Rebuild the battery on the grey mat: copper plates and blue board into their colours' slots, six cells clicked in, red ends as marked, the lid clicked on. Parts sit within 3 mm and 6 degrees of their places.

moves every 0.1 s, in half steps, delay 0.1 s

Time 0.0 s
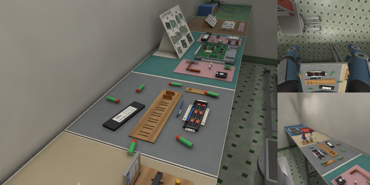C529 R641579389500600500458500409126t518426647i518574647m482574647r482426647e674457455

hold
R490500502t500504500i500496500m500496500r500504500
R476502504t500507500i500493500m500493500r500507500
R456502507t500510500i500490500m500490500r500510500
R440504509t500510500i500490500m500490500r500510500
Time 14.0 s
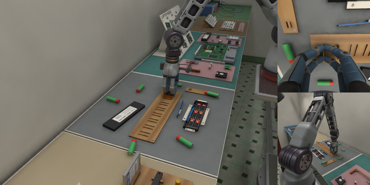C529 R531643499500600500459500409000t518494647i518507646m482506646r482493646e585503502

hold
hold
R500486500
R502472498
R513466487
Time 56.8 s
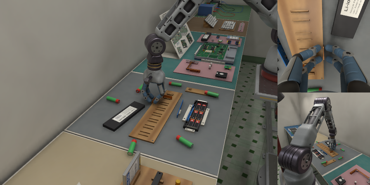C529 R510644484500600500409500542008t518487645i518511645m482512645r482489645e576514494

Rt500498501i500503502m500504502r500496502
Rt500502502i500499502m500499502r500501502
Ri500499502
Rt500504501i500496501m500497501r500503501
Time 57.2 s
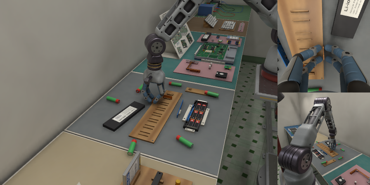C529 R510644484500600500409500542006t518488647i518510647m482511646r482489646e576514494

Rt500506500i500495500m500495500r500505500
Rt500506500i500495500m500495500r500506500
Rt500502499i500497499m500498499r500502499
Rt500505497i500491495m500492496r500507496
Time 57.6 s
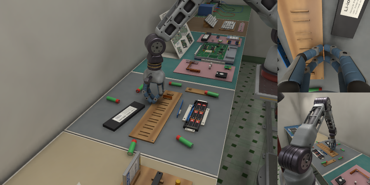C529 R510644484500600500409500542000t518492648i518507648m482508647r482493647e576514494

Rt500509495i500484492m500486493r500513493
Rt500511494i500483491m500484492r500516492
R502498500m500485493
R502486500m500486493
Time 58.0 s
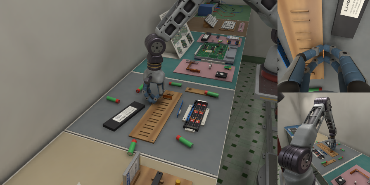C529 R510644484500600500409500542000t518493646i518506646m482506646r482494646e576514494

R502472500500498500500
R509462493500490500500
R520460482500478500500
R544472461500450500500
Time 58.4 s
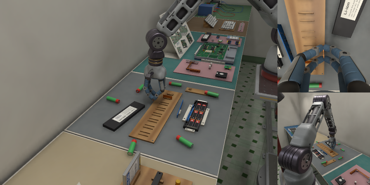C529 R512638483500600500407500537000t518493646i518505646m482506646r482494646e579511494

R569488443500424498500
R586496431500408498500
R593500427500402500500
R595500422500398500500
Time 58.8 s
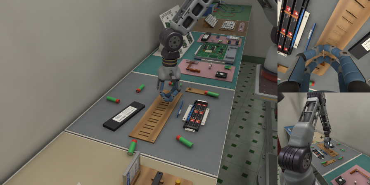C529 R527635471500600500402500481000t518493646i518505646m482506646r482494646e587503488

R593500425500398500500
R586500431500406498500
R575502440500420498500
R550506459500446498500
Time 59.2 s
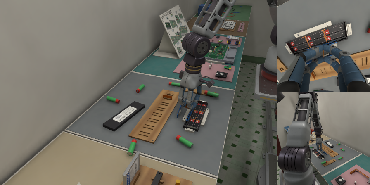C529 R546635455500600501439500421000t518493646i518505646m482506646r482494646e597497479

R526510479500472498500
R507512493498488500500
R502512498
hold
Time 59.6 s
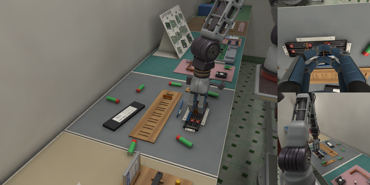C529 R551637451499600500456500410000t518493646i518505646m482506646r482494646e599496475

hold
hold
hold
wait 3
R499504492502502500500
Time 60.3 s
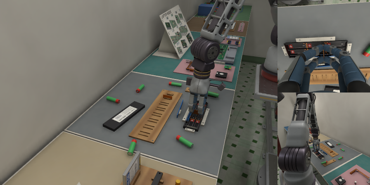C529 R551638451500600500456500410000t518493646i518505646m482506646r482494646e599497475

R497506486502502502500
R497510488505500506500
R500510496505500508500
R502512500503500508500
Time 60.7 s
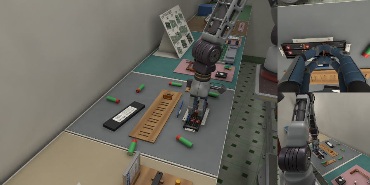C529 R551640449497600503455501411000t518493646i518505646m482506646r482494646e598498473

R502512500
R500512498500500502500
R500510500
R502506500
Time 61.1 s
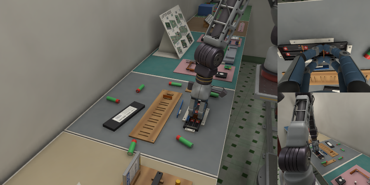C529 R551642449494600503455500411000t518493646i518505646m482506646r482494646e598499471

R504504500
hold
R500502500500500496500
R498502500497500492500
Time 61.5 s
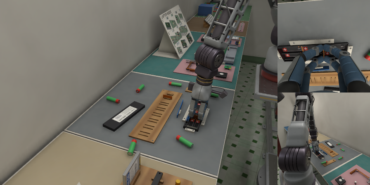C529 R551643449494600503455500411000t518493646i518505646m482506646r482494646e598499471

R498502500495500490500
R498502502
R496502502498500496500
hold
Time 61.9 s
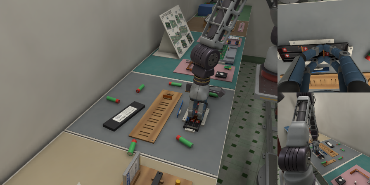C529 R551643449499600501455501410000t518493646i518505646m482506646r482494646e596500472

hold
hold
Rt500505498i500492497m500493497r500508497
Rt500501500i500499500m500499500r500501500
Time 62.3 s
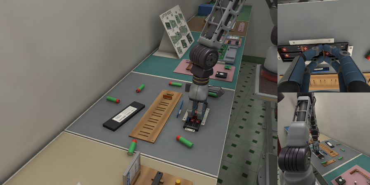C529 R550643449500600500455500411000t518493646i518505646m482506646r482494646e595500472

Rt500499500i500501500m500501500r500499500
hold
Rt500499499i500501499m500501499r500499499
Ri500501500r500499500
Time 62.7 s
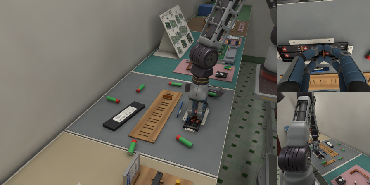C529 R550643449500600500455500411000t518491646i518507646m482508646r482492646e595500472

Rt500495500i500506500m500505500r500495500
Rt500493500i500510500m500506500r500492500
Rt500495500i500511500r500491500
Ri500507501m500503501r500495501
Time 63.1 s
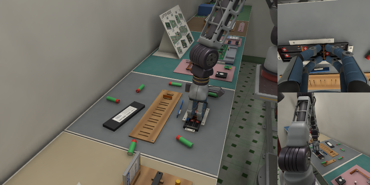C529 R551643449500600500455500411011t518486646i518513646m482513646r482487646e595500472

Ri500502501r500499501
Rt500502499i500496499m500497499r500504499
R500492500i500497499m500498499r500503499
R500478500t500498501i500501500m500502500r500499500
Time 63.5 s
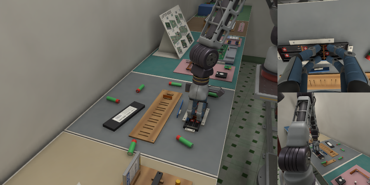C529 R551643449500600500455501411013t518485646i518515646m482513646r482486646e596500472

R493464513t500493501i500506501m500508501r500493501
R481460532500498500500t500492501i500508501m500509501r500491501
R467468557
R452486583500496500500t500498500
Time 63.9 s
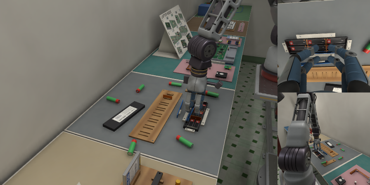C529 R548636454500600500456500410025t518479646i518520646m482520646r482480647e598497476

R442498602r500499500
R438500609500496500500
R440500604500496500500
R445500596502496500500
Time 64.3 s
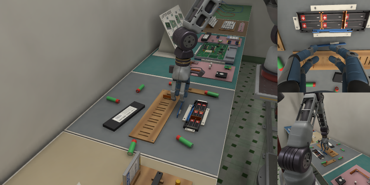C529 R536635475500600500459500409028t518478646i518522647m482522647r482478647e593497488

R455500577502496500500
R472500547
R486500521
R495500507
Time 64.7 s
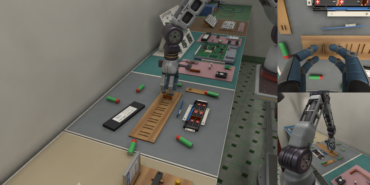C529 R528635489501600500461500408028t518478646i518522647m482522647r482478647e588500496

hold
hold
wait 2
R498506500500502502500t500503500i500497500m500497500r500504500
R494514501t500505500i500495500m500495500r500505500
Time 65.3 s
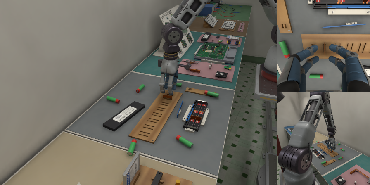C529 R527635490501600501460501408028t518478646i518522647m482522647r482478647e588500497

R496526500r500505500
R498532500t500505500i500495500m500495500r500505500
R500530500t500502500i500498500m500498500r500502500
R500522500t500503499i500494498m500494498r500506498
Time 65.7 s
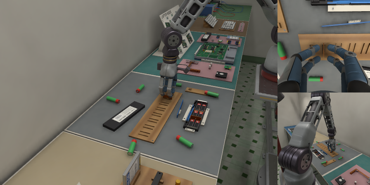C529 R526640490500600501460501409018t518483646i518517647m482517647r482483647e585503496

Rt500501500i500499500m500499500r500502500
R500504500t500501500i500498500m500498500r500502500
Rt500505499i500494498m500494498r500507498
Rt500502500i500498500m500498500r500502500
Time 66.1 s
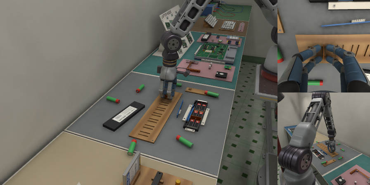C529 R527643490500600501460500409013t518486646i518514646m482514646r482487646e584504496

Rt500504501i500497501m500497501r500504501
Rt500503501
Rt500504501i500497501m500497501r500504501
Rt500505500i500495500m500495500r500505500
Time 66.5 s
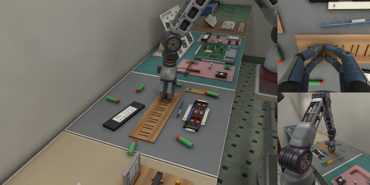C529 R526643490500600501460500409005t518490647i518511647m482510647r482491647e584505496

Rt500505500i500494500m500495500
Rt500502499i500497499m500497499r500504498
Rt500506496i500491495m500491495r500511494
Rt500510494i500485492m500485492r500516491
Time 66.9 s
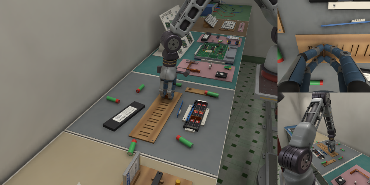C529 R526643490500600501460500409000t518493647i518508648m482508647r482493648e584504496

Rt500511494i500484491m500484491r500517491
Rt500510495i500485492m500485492
R500492500
R500480500
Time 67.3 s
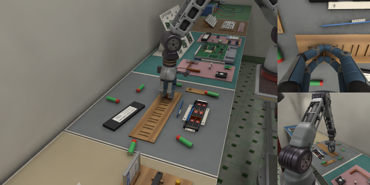C529 R526643490500600501460500409000t518494646i518507646m482506646r482494646e584505496

R507470493
R523466484500502500500
R547472465
R573486447
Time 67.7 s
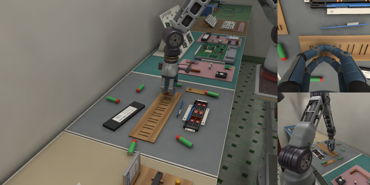C529 R529637488500600501459500409000t518494646i518507646m482507646r482494646e588501496

R592498433
R597500428
R590500435
R575502446
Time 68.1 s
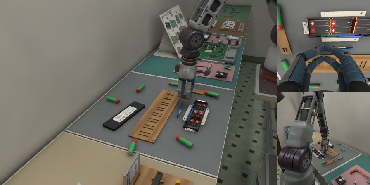C529 R546635475499600501459500409000t518494646i518507646m482507646r482494646e597494488

R551506463
R526510481
R508512495
R502512500
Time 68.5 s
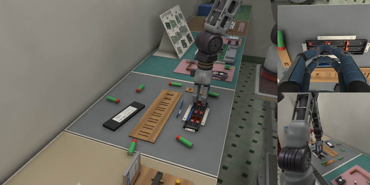C529 R558637467499600501459500409000t518494646i518507646m482507646r482494646e602492483

R500506500
hold
hold
hold
hold
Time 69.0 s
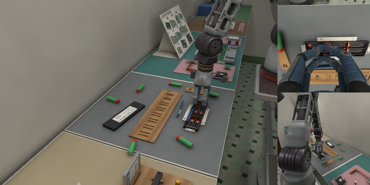C529 R558638466500600501459500409000t518494646i518507646m482507646r482494646e601492483

hold
R497504492500500502500
R495506486
R495508488501500506500
R498510496503500508500
R502512500503498508500
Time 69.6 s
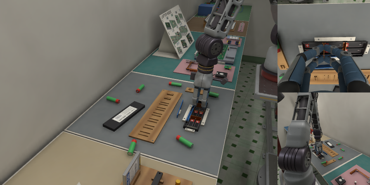C529 R557639465497600501459500409000t518494646i518507646m482507646r482494646e601493481

R502512500
R502510500500500502500
R500510500
R502508498
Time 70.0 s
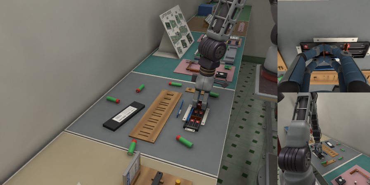C529 R558642465494600502459499409000t518494646i518507646m482507646r482494646e600494480

hold
R502502498
R502502500500500496500
R500502502497500492500
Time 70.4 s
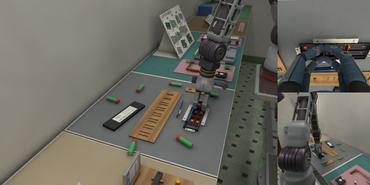C529 R558643464494600502459499409000t518494646i518507646m482507646r482494646e599495479

R498502502495500490500
R496502502
R496502502500500496500
R498500500500500498500
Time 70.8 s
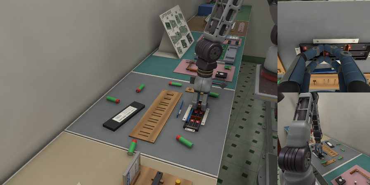C529 R558643465499600500459499409000t518495646i518507646m482507646r482494646e598496480

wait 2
Rt500507497i500489495m500488495r500512495
Rt500502499i500496498m500496498r500504498
Rt500499500i500501500m500501500r500499500
hold
Rt500499500r500499500
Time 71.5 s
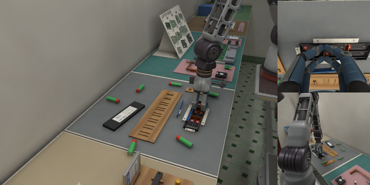C529 R557643465500600500459500409000t518493646i518508646m482508646r482493646e597496480

Ri500501500m500501500r500499500
Rt500497500i500503500m500503500r500497500
Rt500493500i500507500m500507500r500492500
Rt500493500m500507500r500492500
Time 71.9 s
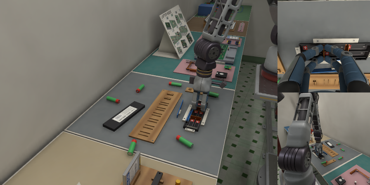C529 R557643465500600500459500409002t518492646i518510646m482509646r482492646e597496480

Rm500504500r500495500
hold
hold
R500498500t500497500i500503500m500503500r500497500
R500486500t500494500i500506500m500507500r500494500
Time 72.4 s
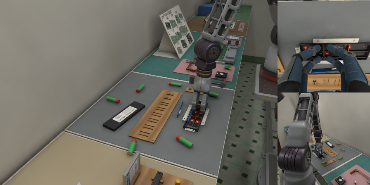C529 R557643465500600500459500409014t518485646i518515646m482515646r482485646e597496480

R498470500500504500500t500493500i500507500m500508500r500492500
R492460505500520500500
R483462508500542500500
R471476513500568500500
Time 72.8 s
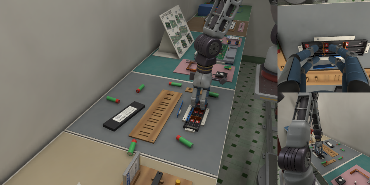C529 R557638465500600500454500411028t518478646i518522646m482522646r482478646e601493482

R461492516500588500500
R456500518500598500500
R456500518500602500500
R456500520500602500500
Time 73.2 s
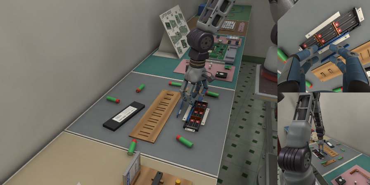C529 R549635468500600500412500453029t518477646i518523646m482523646r482477646e599493485

R460500518500598500500
R467500515500580500500
R477500510500558500500
R486500505500530500500
